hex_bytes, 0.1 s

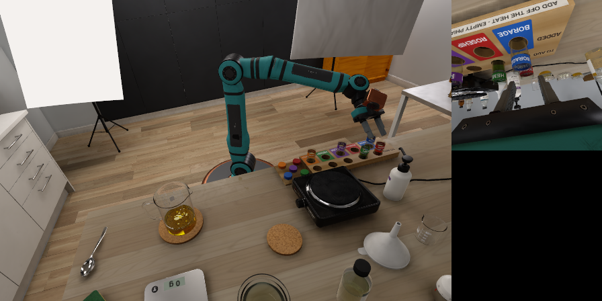R 550 596 835, 18 62 -77, 97 0 23, 46. Base. Camera 1603, -7 59 81, 99 12 0

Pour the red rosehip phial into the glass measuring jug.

7DC80283380080080093B800800800
